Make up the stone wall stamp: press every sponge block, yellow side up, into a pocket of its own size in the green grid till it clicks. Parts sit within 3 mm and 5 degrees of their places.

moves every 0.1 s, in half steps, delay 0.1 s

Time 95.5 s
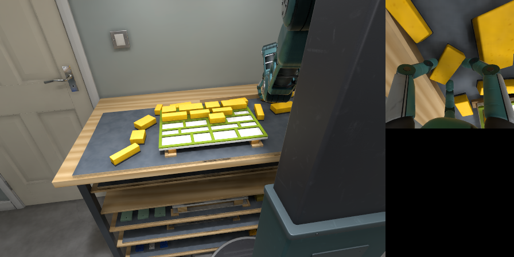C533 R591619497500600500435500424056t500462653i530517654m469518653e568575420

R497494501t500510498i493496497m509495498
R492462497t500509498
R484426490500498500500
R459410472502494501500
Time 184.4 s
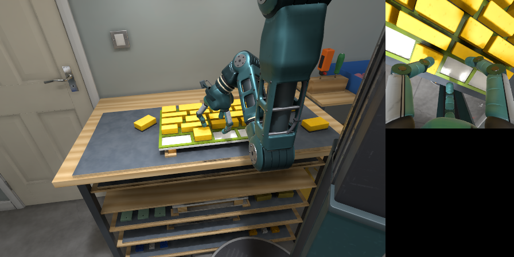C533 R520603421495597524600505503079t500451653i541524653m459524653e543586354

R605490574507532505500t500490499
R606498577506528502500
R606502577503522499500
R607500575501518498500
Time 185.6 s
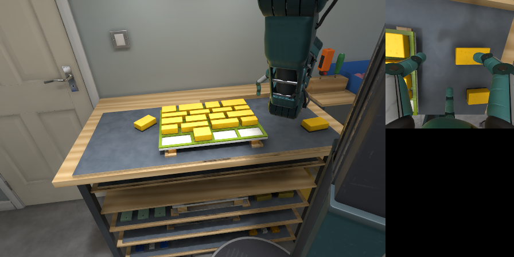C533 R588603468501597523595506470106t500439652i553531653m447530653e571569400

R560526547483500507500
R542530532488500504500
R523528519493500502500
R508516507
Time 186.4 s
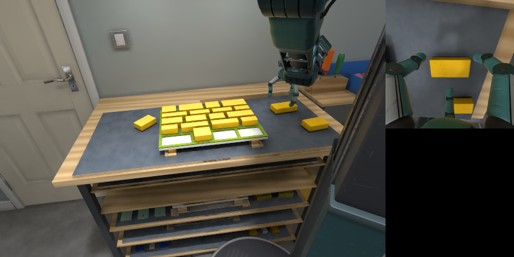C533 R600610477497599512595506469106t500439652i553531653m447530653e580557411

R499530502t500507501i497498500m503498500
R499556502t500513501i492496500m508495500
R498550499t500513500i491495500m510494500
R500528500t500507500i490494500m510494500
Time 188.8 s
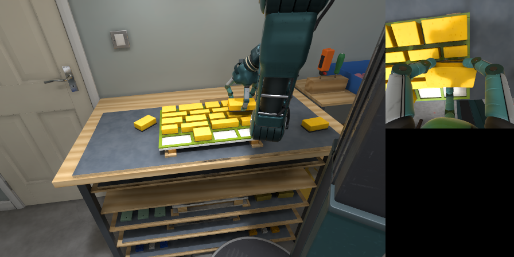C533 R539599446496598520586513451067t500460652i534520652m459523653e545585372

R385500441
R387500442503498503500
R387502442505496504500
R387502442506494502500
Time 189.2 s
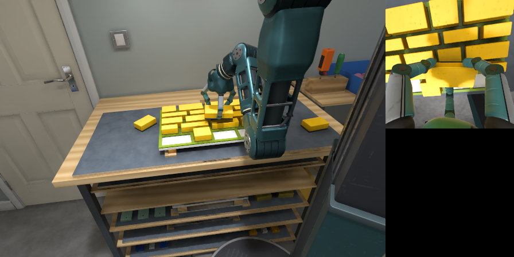C533 R514599433495597523585516451067t500460652i534520652m459523653e543586359

R388500440504490499500
R387500442504488499500
R392506446504488501500
R403514452502488501500
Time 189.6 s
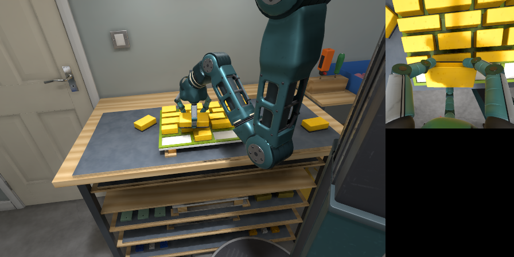C533 R490599421494596526589517457067t500460652i534520652m459523653e543586358

R433526467503490499500
R469538485
R493532495
R501514498
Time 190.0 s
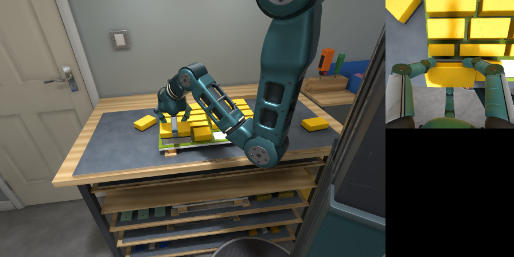C533 R479605415494596527591517462067t500460652i534519652m459523653e544586357

hold
hold
R500508500500498500500
R500516500501496498500
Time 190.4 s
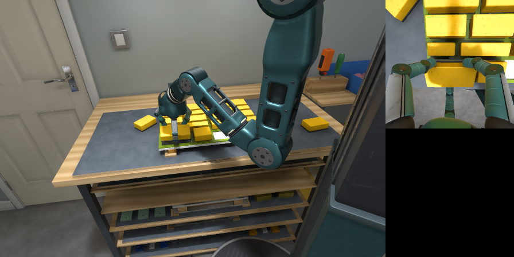C533 R479606415493596527591517462067t500460652i534519652m459523653e545586357

R501516498
R501510498
R503506499
R505502498
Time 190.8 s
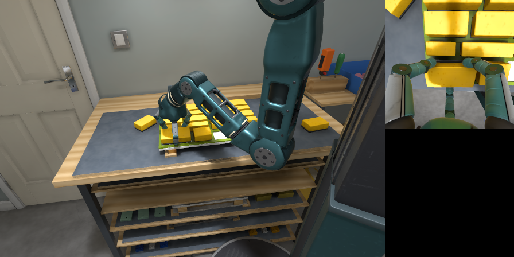C533 R479609414493596527592517464067t500460652i534519652m459523653e546586356

R501502496501500496500
R499506497502502494500
R499506497500502494500
hold
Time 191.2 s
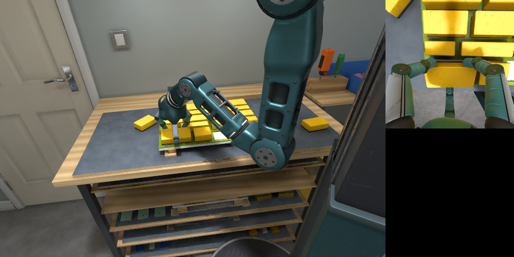C533 R479610414496596528592515463067t500459652i534520652m460523653e546586356

hold
R501502498
Rt500503500m510494498
Rt500500501i499499500m507496499
R499504497t500496501i504502501m502499500
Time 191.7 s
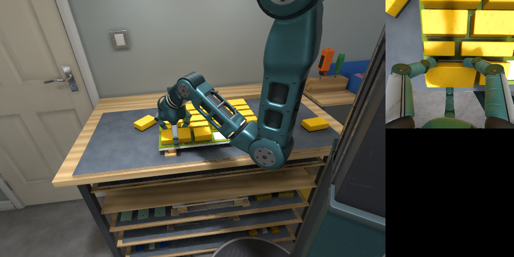C533 R479610414497596528592514463068t500459652i534520652m460523653e545586357

Rt500493501i508504501m499501500
Rt500492500i508505500m498501500
R501500498t500494500i507504500
R500494500i503502500
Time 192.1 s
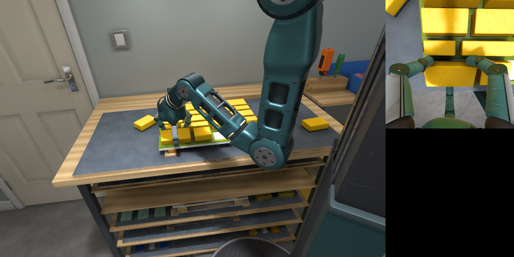C533 R479610414497596528592514463080t500451653i542524653m458524653e545586356

R500472500t500499500i501500500
R501452504t500501500i499499500
R498460516
R495480532
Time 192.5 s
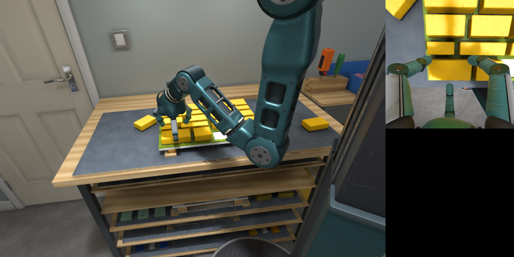C533 R479603415497596528592514463081t500451653i543525653m458524653e542586359

R494496547
R494504551
R494514534
R498520512
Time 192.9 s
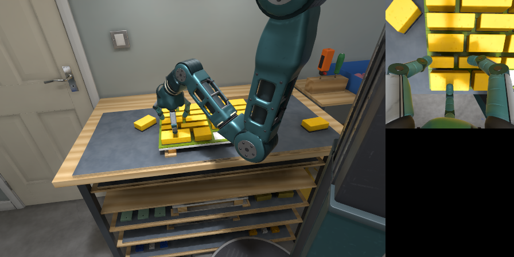C533 R477604424497596528592514463081t500451653i542524653m458524653e537585364

R502514501
hold
hold
hold
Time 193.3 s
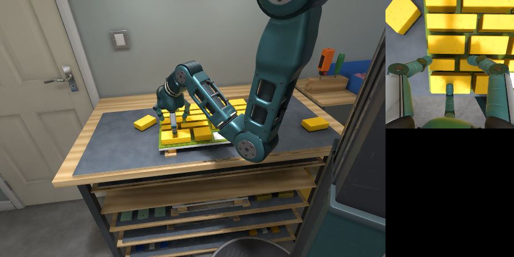C533 R477605424497596527592514463080t500451653i542524653m460523652e537585363

R482488519498496499500t500498500i502501500m495503501
R460472541492494499500t500494500i505503500m491505501
R432476565483488500500m493504500
R415492582474484501500m497502500
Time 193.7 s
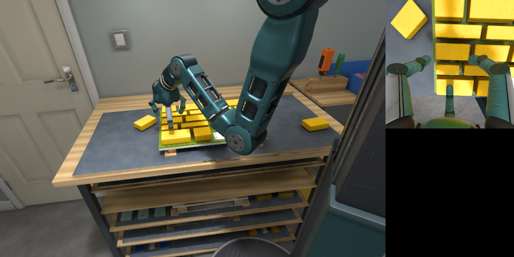C533 R469601431496598520594511466091t500446653i546526653m452528653e527583374

R410498589470480502500m500500499
R414498586471480504500m501499500
R424510575475484504500
R434526565482488504500
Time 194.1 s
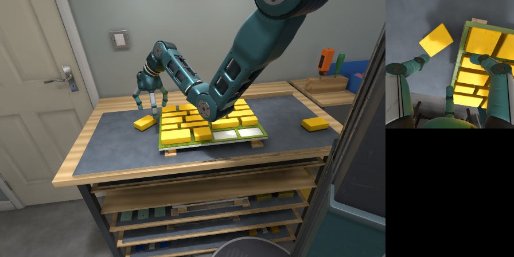C533 R451602449494600498597505477093t500445653i547527653m452527652e511569398

R446536549485492505500
R468540531492496504500
R484536514499498504500
R495520502
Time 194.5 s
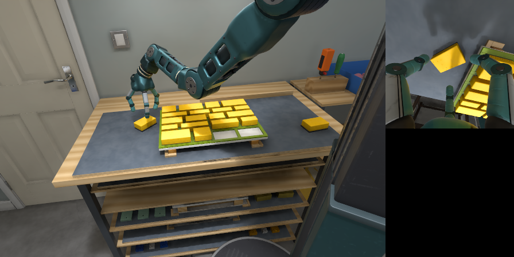C533 R443610456493599490598505481092t500445653i547527653m453527653e505560407

hold
hold
hold
hold
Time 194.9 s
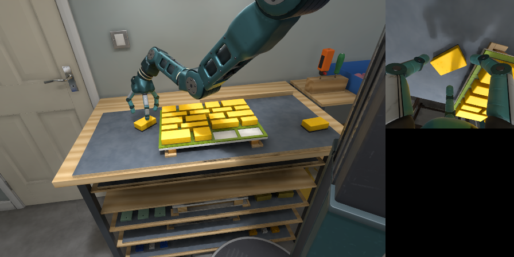C533 R443610456492599491598507481092t500445653i547527653m453527653e506560406

R499530502t500502500i498499500m502499500
R499554504t500508500i493496500m507496500
R499548502t500512500i490494500m510494500
R499528502t500512500i490494500m510494500
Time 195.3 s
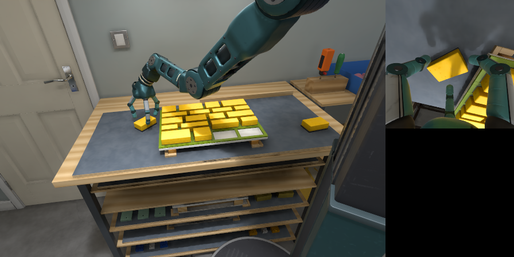C533 R443618456492599491598506481079t500453653i541524653m458524653e505560407

R500512500t500512500i489494500m510494500
Rt500512500i489494500m511494500
Rt500513500i489494500m511494500
Rt500502499i496498499m504498499
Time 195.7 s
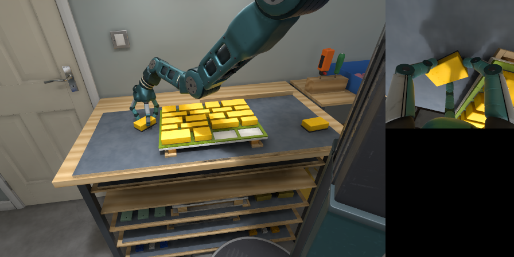C533 R443620457492599491598507481060t500463654i533519654m466520654e505560406

Rt500505498i492496497m508495497
R501496498t500505497
R505464498
R515430495
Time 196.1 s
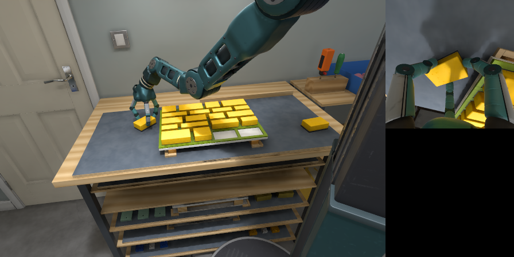C533 R443617456492599491598507481060t500462653i533519653m466520653e506561406

R536412483502504501500
R559412472502508501500
R585438459504512501500
R605470451504516499500
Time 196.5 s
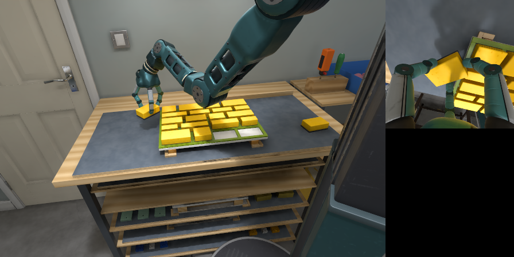C533 R455600451490599494597509476060t500462652i533519653m466520653e513569400

R615492446504520501500
R618498445506522502500
R618502445506524502500
R616502444507526505500
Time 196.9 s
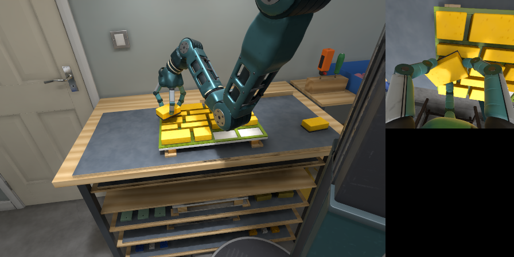C533 R479599440487599501592513462060t500462652i533519653m466520653e529581384

R618504445514528509500
R616504444520530516500
R609504446532530522500
R595504449543530528500
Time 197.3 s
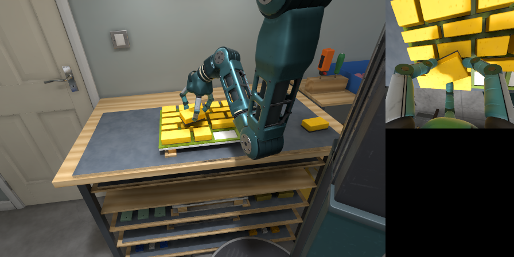C533 R503599429476595520579531447060t500462652i533519653m466520653e544586354

R587502453544530526500
R581502459527530518500
R576502466513530511500
R569510474501528504500
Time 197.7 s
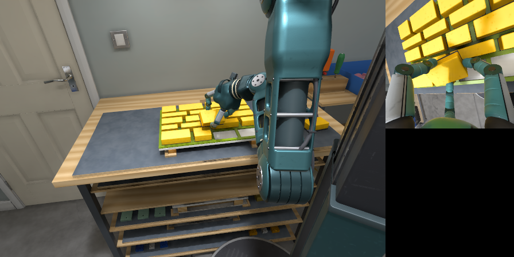C533 R521599420470584546560554441060t500462652i533519653m466520653e535577322

R549530484472518494500
R531544492449508488500
R519534500447504487500
R509516503461502490500
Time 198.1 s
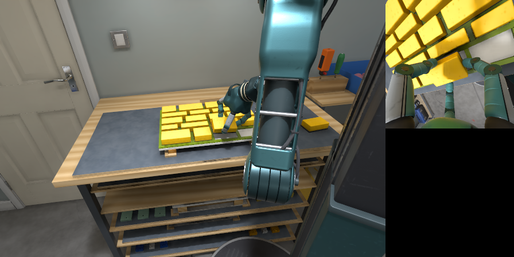C533 R528606417478595523557532424060t500462652i533519653m466520653e536581331

R501504503479500494500
hold
hold
hold
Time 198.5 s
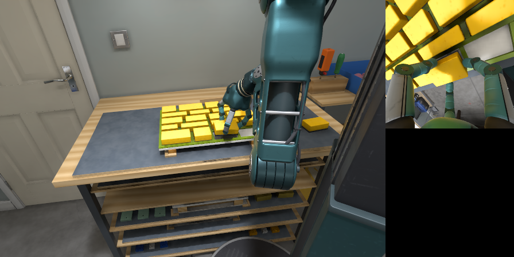C533 R529607417481597514558523422060t500462652i533519653m466520653e539583336

hold
hold
hold
R497510501501500498500
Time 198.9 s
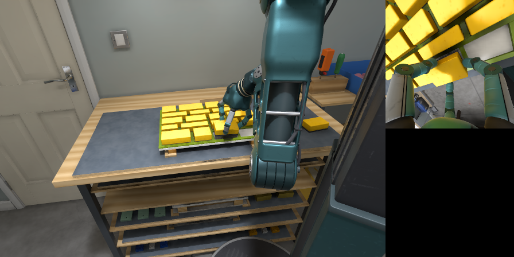C533 R529607417481597514558523422060t500462652i533519653m466520653e539583336

R497516501503498499500
R498516499
R500510500
R503506499
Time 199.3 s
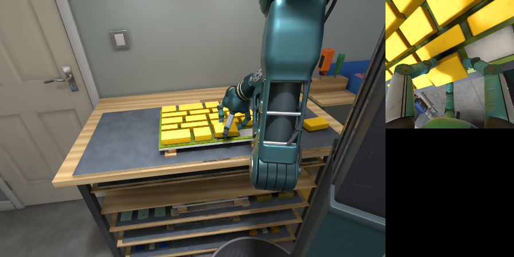C533 R528610417481597515559523422060t500462652i533519653m466520653e539582335

R506504496501500498500
R501504496500502494500i493496498m507495498
R496504499502502490500
Rm506495498
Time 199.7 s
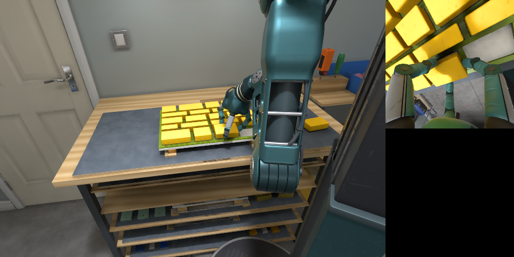C533 R529611417485598516559521422060t500462652i533519653m466519653e540582333

Ri494496498m506495498
Rm506495498
Rm506495498
Rt500504499i495497499m505496499
Rt500501500i498499500m502499500
R499502497499500497500t500499500i501500500m499500500
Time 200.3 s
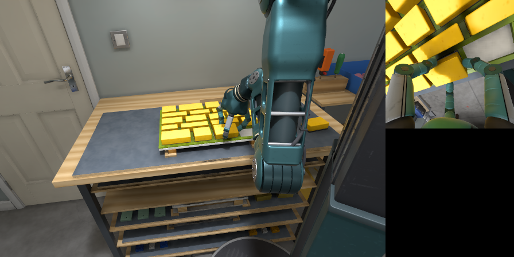C533 R529611417486598516559521422060t500462652i533519653m466519652e540582333

Rt500499500i501501500m499501500
R500500500500500500500t500499500i502501500m498501500
Rt500498500i502501500m497502500
R501496498t500498500i502501500
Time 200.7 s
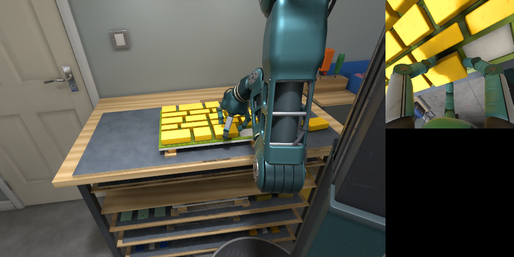C533 R529611417487598516559521422064t500459653i534520653m465520652e541582333

R501480498t500498500i502501500
R501462503
R501466520503500499500
R502482535506500496500
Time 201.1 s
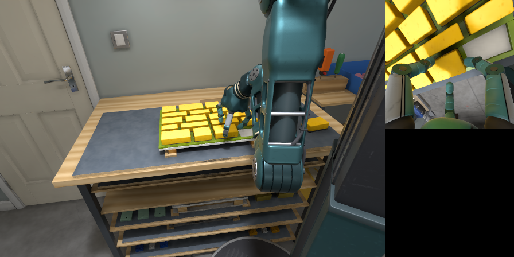C533 R529606417487598516559521422068t500457653i536521653m463521652e541583337

R502496548509500493500
R501502549512500491500
R501510532508500495500
R502518511
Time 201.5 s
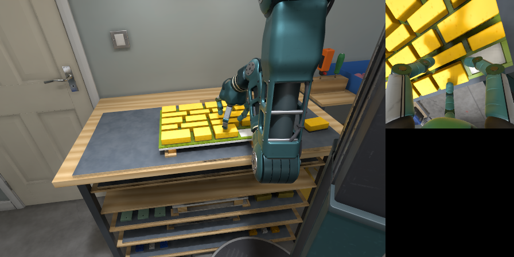C533 R529605427492597522560523424069t500457653i536521653m463521652e543584342

R500514500
Rm500500501
R501510503501500498500
hold
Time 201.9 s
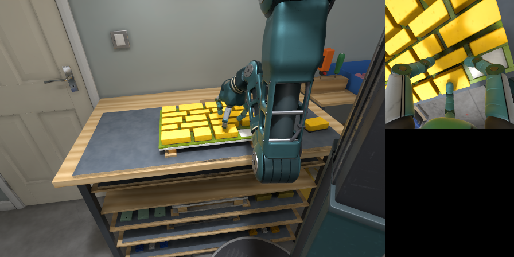C533 R529606427491597523560523424068t500457653i536521653m464521651e543584342

R506506502t500498500i503502500m496502502
R526490505500504500500t500497500m495503502
R555478507499508502500i503502500m494503502
R590480509497512503500m497502501
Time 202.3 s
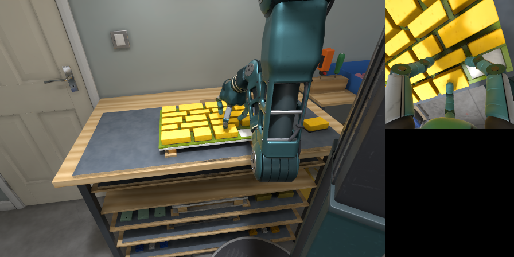C533 R533605428491597522559523422074t500455653i539522653m460523653e541585345

R617490511495512502500m500500499
R631498514494508504500
R633500514495504502500m501499499
R633500514494498500500
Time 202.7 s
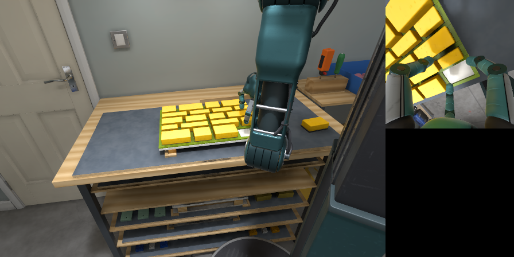C533 R557603430489597520552522418076t500454653i540523653m460523652e544586359

R633500514494492500500
R631500514496490499500
R630502511499488496500
R630506511500486494500
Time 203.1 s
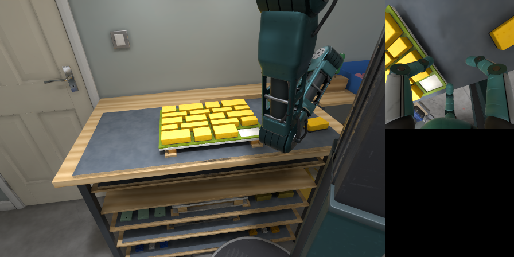C533 R586603433488598516557520420076t500454653i540523653m460523652e562582373

R627510512500486494500
R623518513497488497500
R610524512496490499500
R581528510493494502500
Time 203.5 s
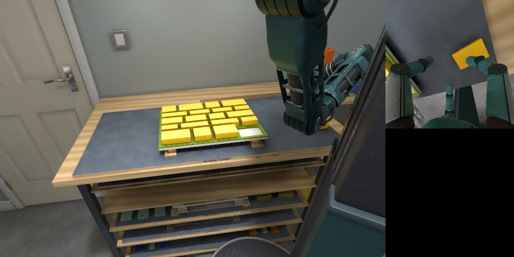C533 R613606436489598515565518426076t500454653i540523653m460523652e581573382

R549528507490496505500
R520518503
R504506499497500501500
hold
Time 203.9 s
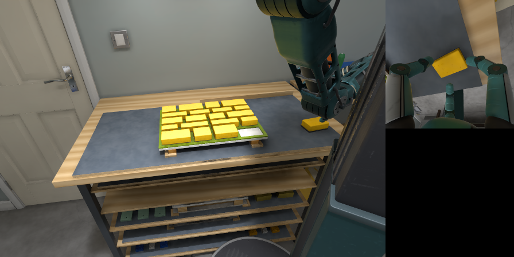C533 R622611437485598509566517427076t500454653i540523653m460523652e587569385

hold
hold
R498518499
R498536499500498500500
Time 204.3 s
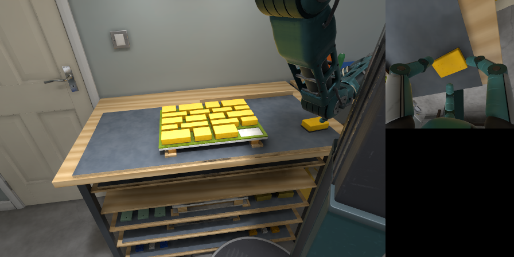C533 R622611437485598509566517427076t500454653i540523653m460523652e587569385

R498544499
R500540500
R500530500
R500518500
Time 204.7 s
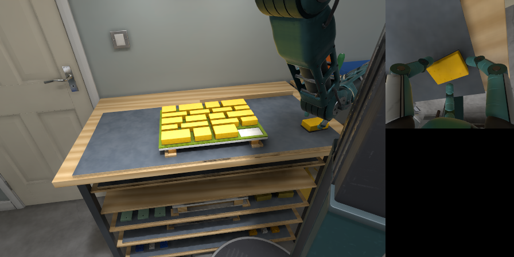C533 R622620437485598509567517428076t500454653i540523653m460523652e586569384

hold
hold
R500500500
hold
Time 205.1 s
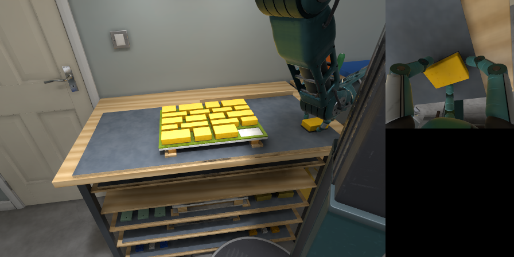C533 R622621437485598509567517428076t500454653i540523653m460523652e586569384

Rt500503500i497499500m502499500
Rt500509500i493496500m507496500
Rt500512500i489494500m510494500
Rt500513500i489494500m510494500
Rt500501500i498499500m501499500
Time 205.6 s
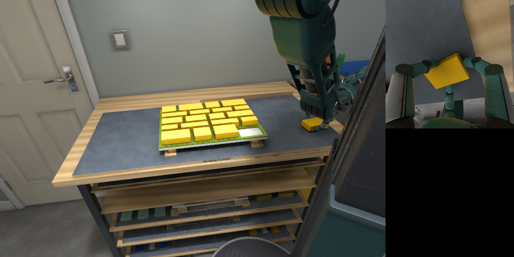C533 R622621437485598509567517428061t500463653i534520653m465520653e586569384

Rt500504498i494497498m505497498
R496496499501500498500t500506497i492496497m508496497
R484468496505502498500
R465440491508504495500
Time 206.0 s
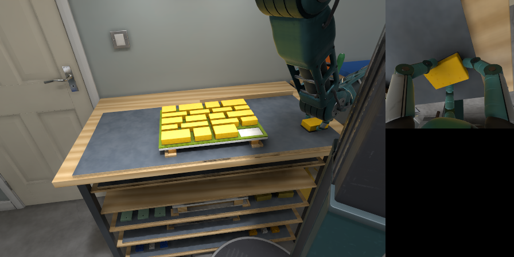C533 R621618437486598511567517428060t500463652i533519653m465520652e584571383

R434432482508506496500m507496499
R403438473508510501500
R387454472507514505500
R379470471505516508500
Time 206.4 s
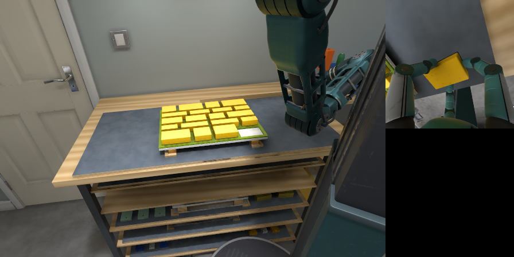C533 R603606432489598518561521424060t500463652i533519653m465520652e570580375

R377484470502514511500
R379494471499512515500
R379500471500508513500
R379502471503504510500
